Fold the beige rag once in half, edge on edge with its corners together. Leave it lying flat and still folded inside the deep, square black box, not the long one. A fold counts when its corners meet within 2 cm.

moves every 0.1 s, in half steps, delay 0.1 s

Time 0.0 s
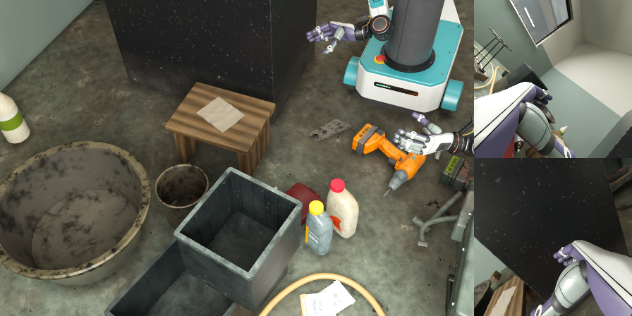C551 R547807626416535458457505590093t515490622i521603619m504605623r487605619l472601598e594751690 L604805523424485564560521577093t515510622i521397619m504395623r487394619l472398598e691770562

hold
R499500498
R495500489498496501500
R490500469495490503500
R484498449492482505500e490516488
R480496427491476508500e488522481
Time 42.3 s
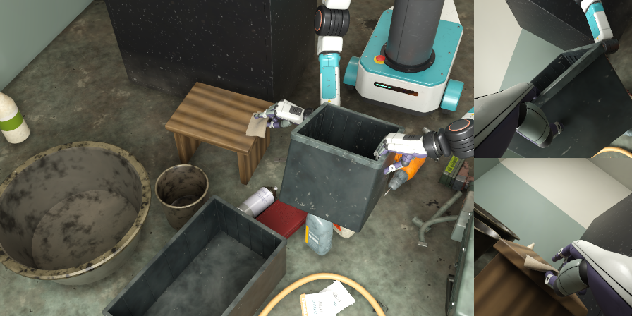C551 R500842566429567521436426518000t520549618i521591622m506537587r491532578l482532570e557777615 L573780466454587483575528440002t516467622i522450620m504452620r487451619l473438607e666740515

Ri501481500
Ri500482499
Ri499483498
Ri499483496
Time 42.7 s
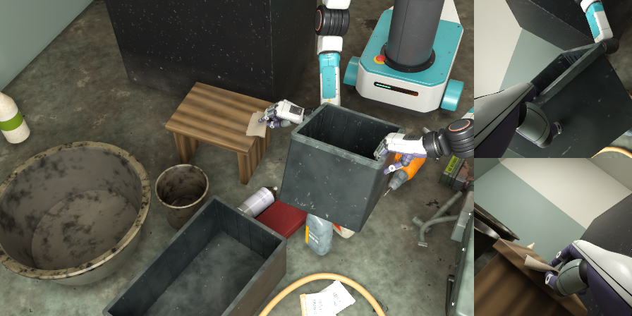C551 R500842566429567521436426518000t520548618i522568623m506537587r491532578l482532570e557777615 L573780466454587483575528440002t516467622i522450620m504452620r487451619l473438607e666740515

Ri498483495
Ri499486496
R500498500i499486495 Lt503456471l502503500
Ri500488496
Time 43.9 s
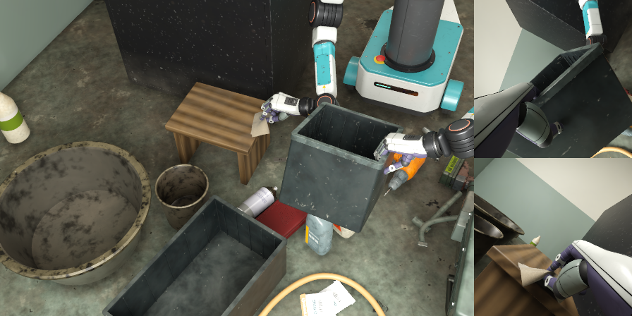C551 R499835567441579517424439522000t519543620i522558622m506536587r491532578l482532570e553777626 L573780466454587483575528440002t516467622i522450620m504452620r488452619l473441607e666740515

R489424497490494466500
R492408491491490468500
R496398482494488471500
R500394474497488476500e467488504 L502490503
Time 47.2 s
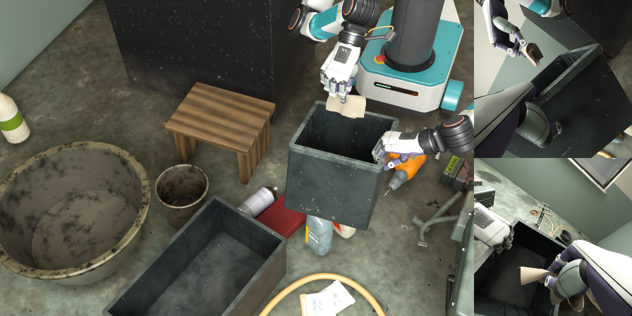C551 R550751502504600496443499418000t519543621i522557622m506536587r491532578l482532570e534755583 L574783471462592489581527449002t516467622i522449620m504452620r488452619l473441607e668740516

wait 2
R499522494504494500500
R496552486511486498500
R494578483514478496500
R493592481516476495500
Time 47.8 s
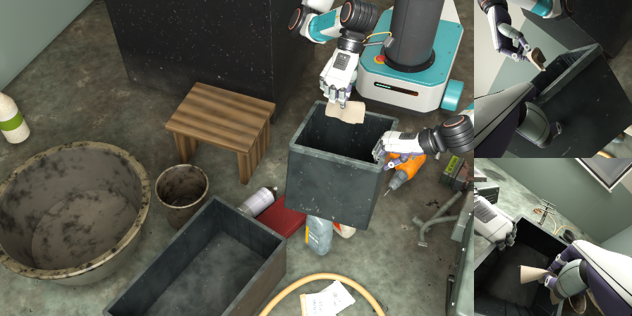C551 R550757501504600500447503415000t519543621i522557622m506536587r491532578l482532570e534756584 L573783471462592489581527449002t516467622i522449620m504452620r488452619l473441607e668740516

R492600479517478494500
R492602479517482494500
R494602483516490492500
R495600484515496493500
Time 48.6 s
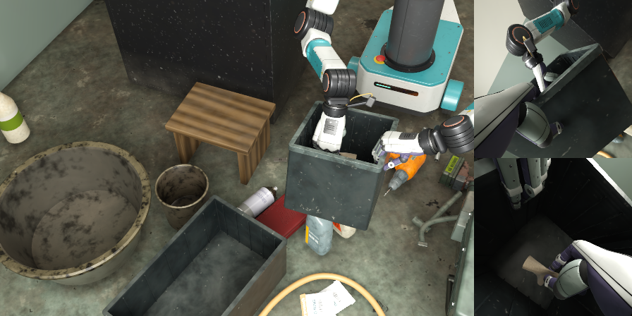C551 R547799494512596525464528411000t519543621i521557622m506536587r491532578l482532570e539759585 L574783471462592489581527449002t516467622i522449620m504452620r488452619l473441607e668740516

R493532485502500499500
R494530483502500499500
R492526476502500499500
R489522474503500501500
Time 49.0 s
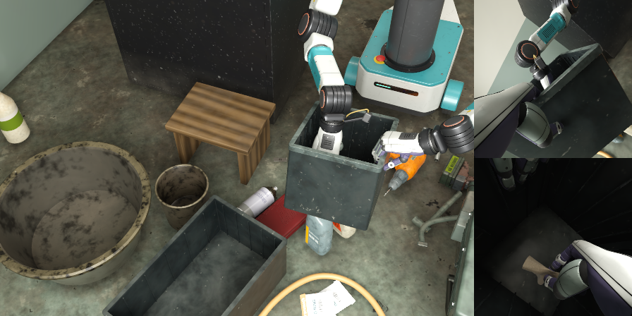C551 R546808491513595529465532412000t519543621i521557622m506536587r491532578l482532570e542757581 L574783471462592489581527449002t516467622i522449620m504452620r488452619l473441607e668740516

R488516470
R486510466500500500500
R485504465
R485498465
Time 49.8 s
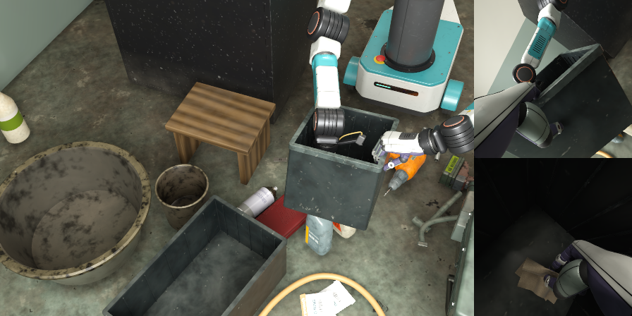C551 R541813477514594531465534412000t519543621i521557622m506536587r491532578l482532570e547745565 L574783471462592489581527449002t515467622i520449620m504452620r488452619l473441608e668740516

hold
hold
Ll501501500
Rt496488502i497500500
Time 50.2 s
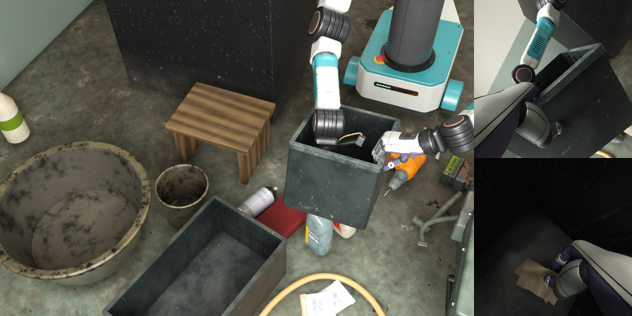C551 R540813477513594530465533412000t519543621i521557622m506536587r491532578l482532570e547744565 L573783471462592489581527449002t515467622i522450620m504452620r488451619l473443607e668740516

Rt495481501i493512501
R500494500t495477501i492519502 Ll501504499
R500492500t498489500i495512501
R499492498t500498500i498507500
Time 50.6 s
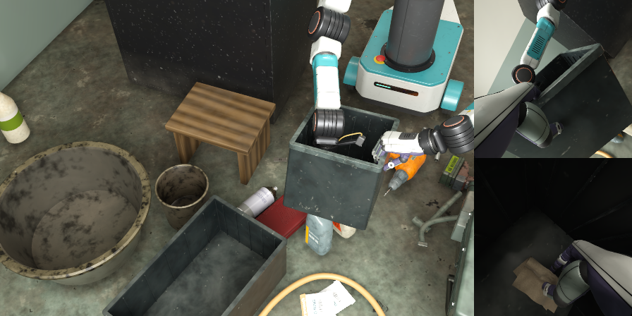C551 R540812477513594530465533412010t515526622i516565623m506536587r491532578l482532570e547744565 L574783471462592489581527449002t515468622i522449620m504452620r488452619l473442608e668740516

R499492498t501503500 Li498510496l501501500
R500490496i499503500
R500488496
R499488494 Ll501504499
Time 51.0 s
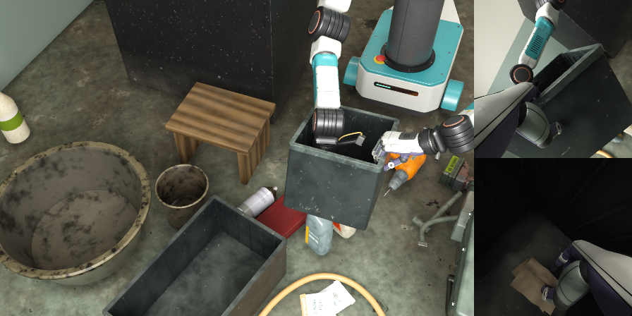C551 R540811476513594530465533412015t515524622i515571623m506536587r491532578l482532570e547743564 L574783471463592489581527449002t515468622i522449620m504452620r488452619l473442608e668740516

R497486495497500502500i500499500
R497484495494500501500
R498478501494500501500i500498500 Ll501501500
R502466503492502503500
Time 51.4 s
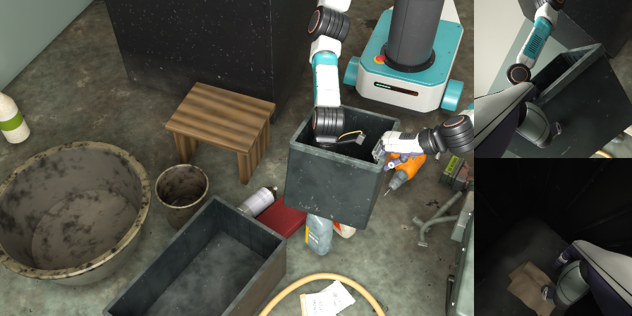C551 R539809475513595528465531412014t515525622i515571623m506536587r491532578l482532570e547743564 L574783471462592489581527448002t515468622i522449620m504452620r488452619l473444607e668740516

R502450515489502505500i500499500e470528538
R504438526487500506500 Lr500502499l501504499
R507432533485500507500
R509436537487500506500
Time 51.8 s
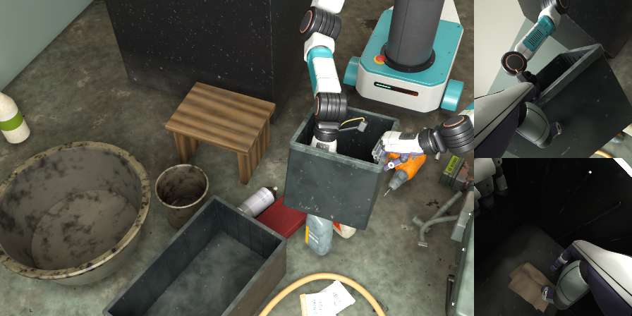C551 R540799477510597521463523410014t515525622i515570623m506536587r491532578l482532570e541749572 L573783471462592489581527449002t515468622i522449620m504452620r488452619l473443607e668740516

R506450529492500503500 Ll501501500
R504466518496500500500
R502482511
Ll501504499
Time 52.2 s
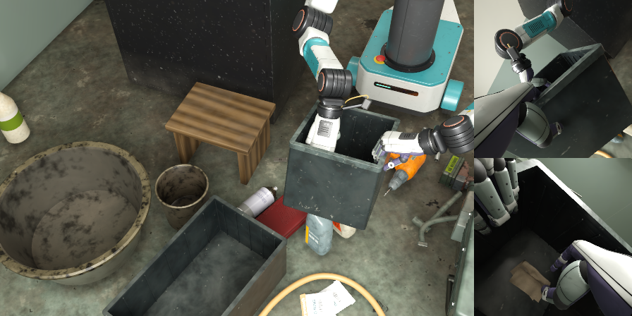C551 R541789483507599513462515409014t515525622i515570623m506536587r491532578l482532570e537753580 L574783471462592489581527448002t515468622i522449620m504452620r488452619l473442608e668740516

hold
hold
R511520498500492496500 Lt503455470r500501500l501501500
R521542496499484491500
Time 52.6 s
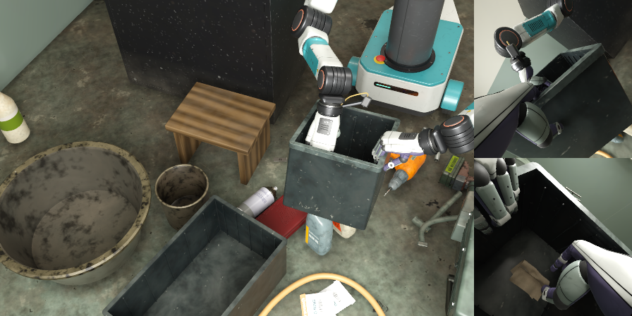C551 R541789483507599513463515409014t515525622i515570623m506536587r491532578l482532570e536754580 L574783471462592489581527448002t515468622i522449620m504452620r488452619l473444607e668740516

R530560495500478488500
R533566496500476488500
R528560496500478488500 Lr500502499l502504499
R521544496499484491500
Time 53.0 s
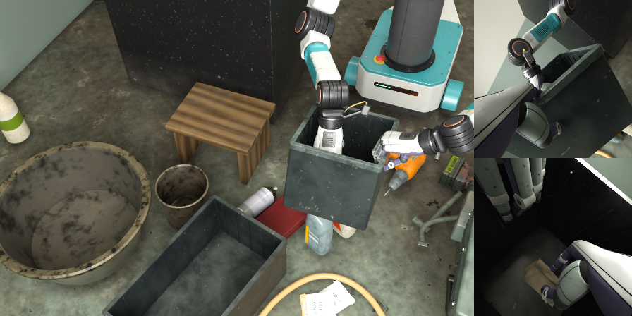C551 R547801482513598515478518404014t515525622i515570623m506536587r491532578l482532570e539755580 L574783471462592489581527449002t515468622i522449620m504452620r488452619l473442608e668740516

R512520497500492496500
R504504500 Lt504455470l501501500
hold
hold
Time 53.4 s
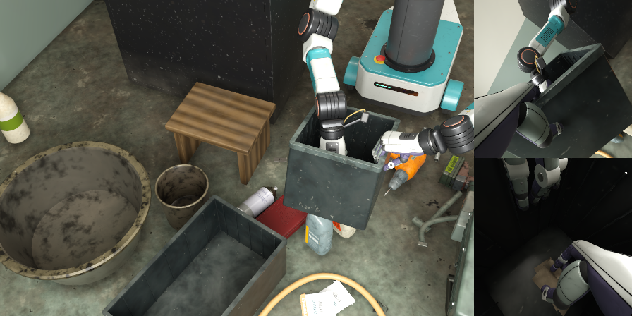C551 R550808482516597517486519403014t515525622i515570623m506536587r491532578l482532570e541756579 L574783471462592489581527448002t515468622i522450620m504452620r487452619l473443607e668740516

R499508498 Lm501514491l501504499
R499518494
R496518490
R497512488 Lm501513491l501500500
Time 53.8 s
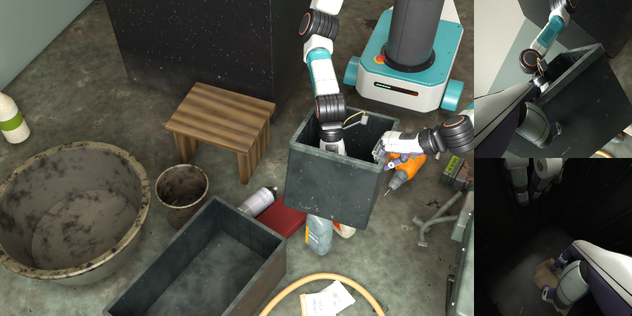C551 R550810481516597517486519403014t515525622i515570623m506536587r491532578l482532570e542755579 L573783471462592489581527449002t515468622i522450620m505452620r487452619l473444607e668740516

R497506488
R499500487
R498494485
R499490484
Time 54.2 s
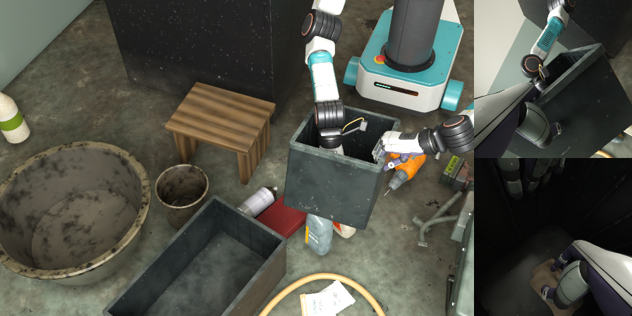C551 R549812478516597517486519403014t515525622i515570623m506536587r491532578l482532570e543753575 L573783471462592489581527448002t515468622i522450620m504452620r487452619l473442607e668740516

R499492487
R500492488
hold
hold
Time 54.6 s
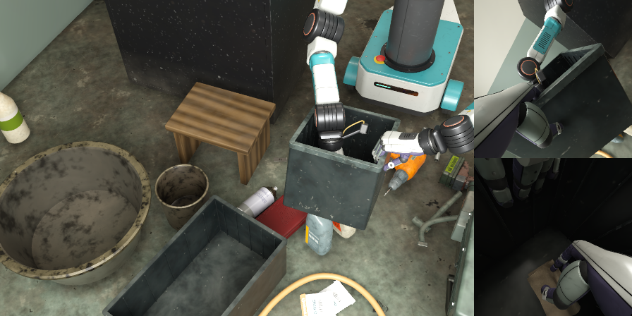C551 R549811475516597517486519403014t515525622i515570623m506536587r491532578l482532570e545751572 L573783471462592489581527448002t515468622i522450620m504452620r487452619l473442607e668740516

hold
R499488503t500497500i500504500
R501476506t500493500i500507500
R502460515499502503500t500490500i500510500
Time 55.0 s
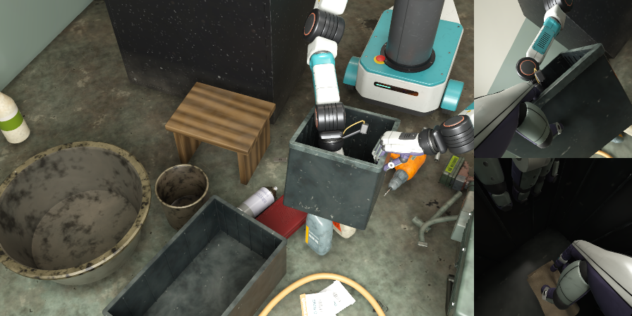C551 R549810475516597517486519403015t515524622i515571623m506536587r491532578l482532570e544751572 L574783471462592489581527448002t515468622i522450620m504452620r487452619l473442607e668740516

R502446525500506504500t500491500i500509500
R498424534498510508500
R497408544497514514500e465514538
R497402552491518520500
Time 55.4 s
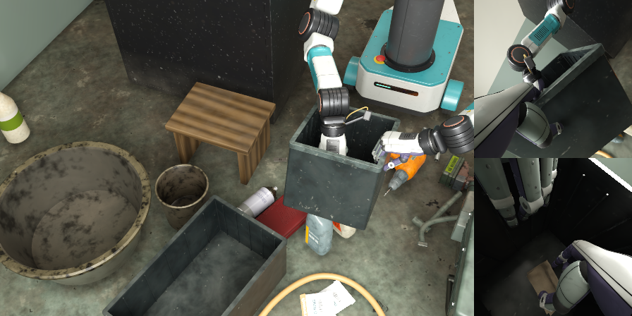C551 R549799479513598515481518403030t515514622i515581623m506536587r491532578l482532570e540754578 L574783471462592489581527448002t515468622i522450620m504452620r487452619l473442607e668740516

R499402555486518523500
R505402556481514519500
R512406556478508514500
R514420548478504509500 Lm501514490l502503499
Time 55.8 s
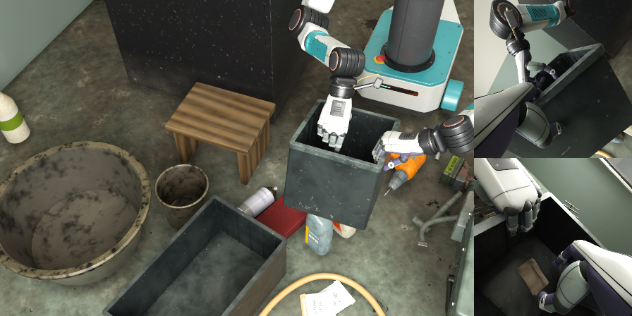C551 R548778490500600504468503405031t515513622i515582623m506536587r491532578l482532570e534757587 L573783471462592489581527448002t515468622i522450620m504452620r487452619l473442607e668740516

R514438538483502506500
R511464521490500504500
Lm501513491l501500500
hold
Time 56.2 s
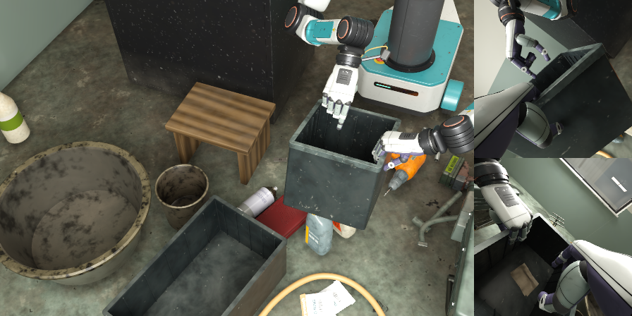C551 R551765498494599490466489407031t515513622i515582623m506536587r491532578l482532570e532759592 L574783471462592489581527448002t515468622i522450620m505452620r487452619l474443607e668740516

hold
hold
Rt500497500i501504499m500502503r500500501
Rt500491501i502511499m499510518r499503514l500501505
Rt500483501i502517497m497536533r497520534l497511523
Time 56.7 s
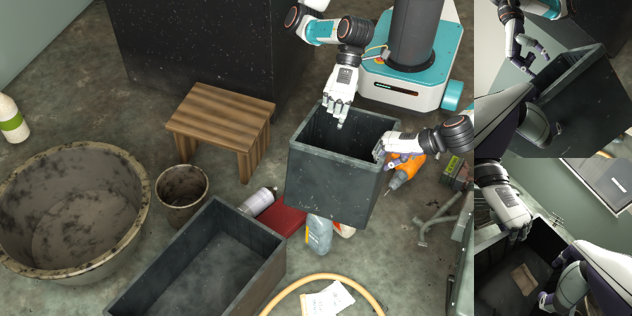C551 R551765498494599491466489407033t515512622i515583623m506537588r491532579l482532570e532759592 L573783471462592489581527448002t515468622i522450620m504452620r487452619l473441607e668740516

Rt501481500i504516497m499556531r496554540l491539534
Ri502510497m501554516r497568524l489559523
Ri503505499m499533503l493552506
Rm499516499r501522498l498528496
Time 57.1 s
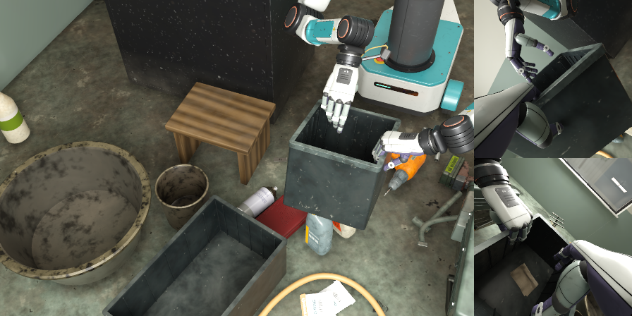C551 R551766498494599491466489406088t515492623i519602620m505589624r487580622l473568605e532759592 L574783471462592489581527448002t515468622i522450620m504452620r487452619l473441607e668740516

Rr501507499l501512495
R502496503498500501500t500501500i501499501m500498500r500500499l501501500
R508492509490498504500t500505500i500496502r500497499l501499500 L497488495
R516490514481498507500m500496500l500499500 L493488485
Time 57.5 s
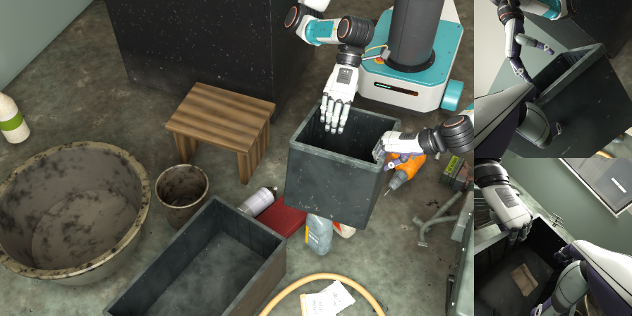C551 R551765498494599490466489407093t515491622i521603619m504604623r488604620l472598600e532759592 L574783471462592489581527448002t515468622i522450620m504452620r487452619l473441607e668740516

R520490516471496511500i500496502m500496500r500496500l500498501 L487488475
R521490518465494512500t499503499i500495501m500496499r500495500l500497502e492520555 L483488466
R519498519465494512500t499503499m500496499r500495500l500496502e492520562 L481488462
R519506519465494512500t500504500i500497501m500495500r500495500l500496502e499520567 L482488460
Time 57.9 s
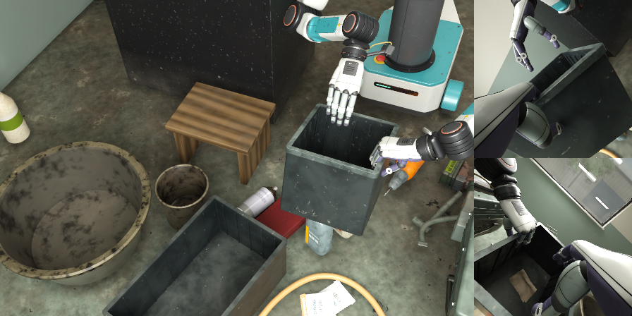C551 R554764500488595471471469410087t515496622i521597621m504598623r488598619l472595602e531763601 L571783466462592489581527448002t515468622i522450620m504452620r487451619l473441607e661738514

R517524520465494512500t500505500m500494500r500495500l500496502 L484490463m501514491r501502499l500502500
R513544518467494511500t500505500i500496501m500494500r500495500l500496501 L486490471
R502572496479496508500t500504500i500497501m500495500r500495500l500496501 L490490480
R491590475492498503500t500504500i500496501m500495500r500495500 L494488487m501513491l501504499
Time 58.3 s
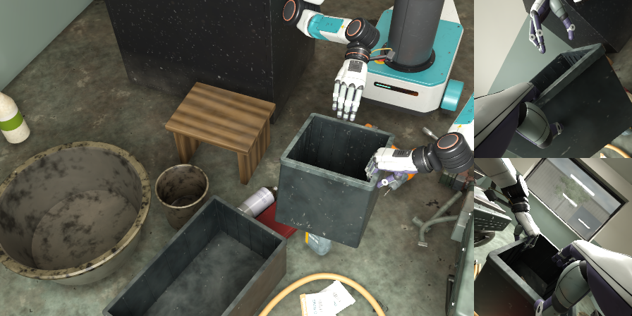C551 R557769503482583448478444420076t515502622i521594622m504591623r488592619l472589604e532768617 L567783457462592489581528448002t515468622i522450620m505452620r488452619l473440608e647731512

R488588470t500504500i500496500m500495500r500495500l500501500e515508502
R489574479t500504500i500495500m500495500r500495500
R493554485t500504500i500494500m500495500r500495500l500501500
R496538490500500500500t500504500i500492500m500495500r500495500l501497501 Ll501500500
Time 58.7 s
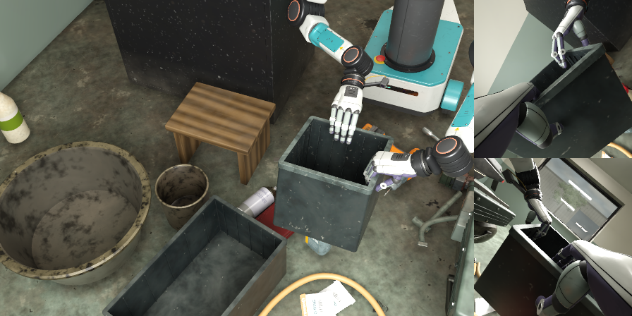C551 R555787498481581445480442421065t515507622i521588623m504585623r488585619l472589604e536770619 L566783455462592489581527449002t515468622i522450620m504452620r488451619l473442607e643729511

R497518495t500504500i500491500m500495500r500495500l501496501
Rt500504500i500493500m500495500r500495500l500496501
R501498502t500504500i500494500m500496500r500495500l500497501
Rt500504500i500495500m500495500r500495500l500499500
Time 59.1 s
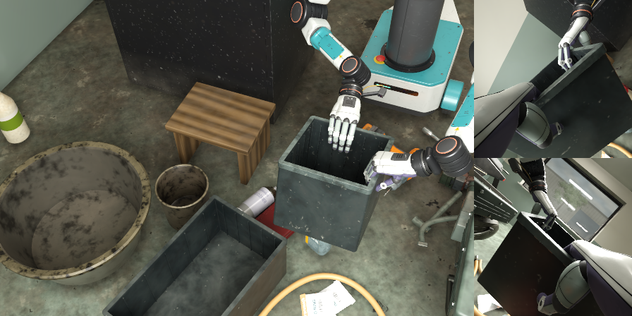C551 R555793496481581445480442421052t515511622i521578623m504579623r488579619l472585606e538771619 L566783455462592489581527448002t515468622i522450620m504452620r488451619l473441607e643729511

Rt500504500i500496500m500496500r500495500l500499500
Rt500504500i500497500m500496500r500495500l500496501
Rt500504500i500497500m500496500r500495500l500497501
Rt500504500m500496500r500495500
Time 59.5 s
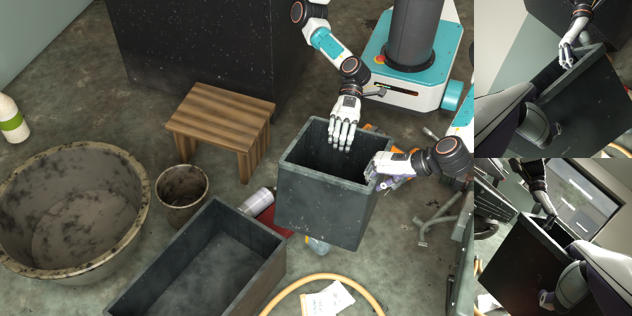C551 R555793496481581445480442421042t515516622i521573623m504574623r488573619l472582606e538771619 L566783455462592489581527448002t515468622i522450620m504452620r488451619l473441607e643729511

Rt500504500i500498500m500496500r500495500l500497501
Rt500505500i500498500m500496500r500495500l500495501
Rt500505500i500498500m500496500r500495500l500495501
Rt499505500i500498500m500496500r500495500l500495501
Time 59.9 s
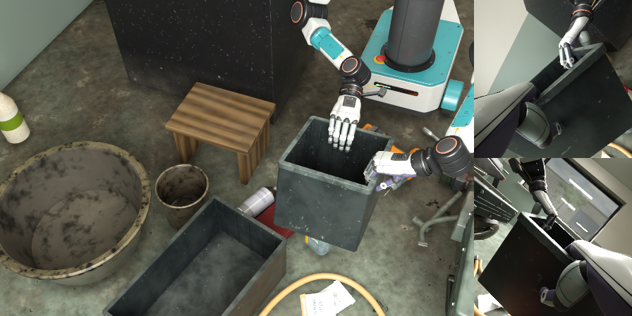C551 R555793496481581445480442421033t516521622i521570623m504568623r488566619l472578607e538771619 L566783455462592489581527448002t515468622i522450620m504452620r488451619l473441607e643729511

Rt499505500i500498500m500496500r500495500l500495500
Rt500505500i500498500m500496500r500495500l500496500
Rt500505500i500498500m500496500r500495500l500496500
Rt500505500i500498500m500496500r500495500l500494500
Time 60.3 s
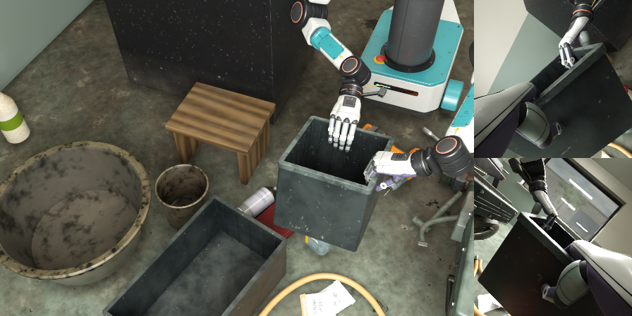C551 R555793496481581445480442421023t515527622i521567623m504563623r488560619l472571608e538771619 L566783455462592489581527448002t515468622i522450620m504452620r488451619l473441607e643729511

Rt500500499i500498500m500496500r500495500l500494500
Rt500499499i500498500m500496500r500495500l501495500
Rt500499500i500497500m500496500l501495500 Lt505454470r500501500l499502500
Rm500496500l500495500
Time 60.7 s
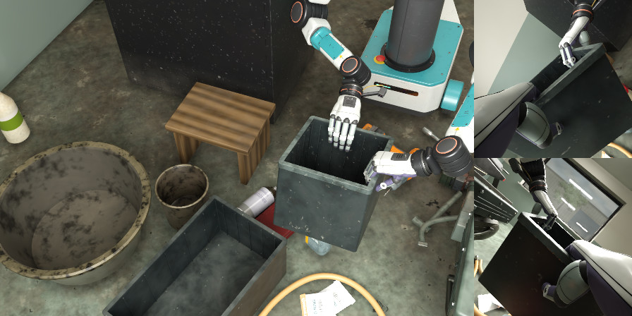C551 R555793496481581445480442421018t515528622i521565623m504558623r488554620l472565608e538771619 L566783455462592489581527449002t515468622i522450620m504452620r488451619l473441607e643729511

Ri500497500m500496500l500495500
Ri500502500m500496500l500495500 Ll501504499
Rt502518494i500494498m500497498r500503500
Rt504534485i499484495m500494496
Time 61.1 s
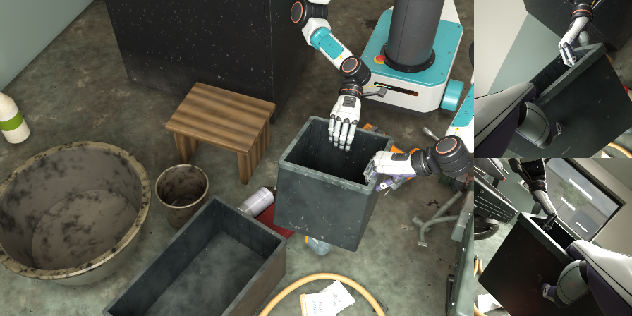C551 R555793496481581445480442421016t515527622i521563623m504553623r488552620l472558608e538771619 L566783455462592489581527448002t515468622i522450620m504452620r488451619l472441608e643729511

Rt506543475i499476491m500491494l501497499 L501494502500500500500t501473488i499505498m501507495r500501500l500501500
Rt506538478i500484494l501496499 Lt501500500i501500500m500501500r500501500l500499500
Rt506539477m501491496r500498500l500498500 Lt500501500i500499500m499500500r500499500l499498500
R500488500t505539476i498488495m502491496l500503501 Lm500499500l499498500
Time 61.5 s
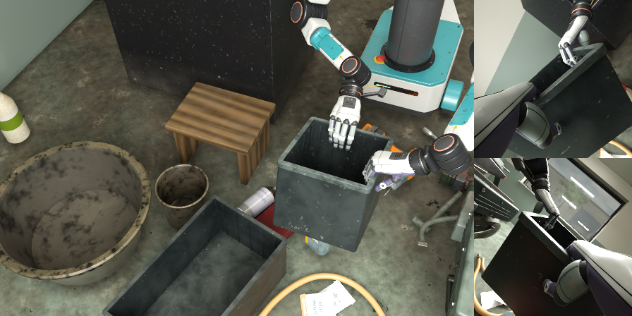C551 R555794496482583447479444420002t516534621i522553620m503549620r488555620l473554607e538771619 L566783455464593487582524448004t515469622i522449620m505452621r487451620l473442607e643729511

Rt504540475l500503500 Lt499498499i499499500m500498500r500498500l499498500
Rt503541475i499490496m502493496l501498500 Lt500498499i500499500r500498500l500498501
Rl501498500 Lt500501498i500496501m500495500r500494500l500495501
Rl501500500 Lt500501499i500489503m500490502r500491500l500491500
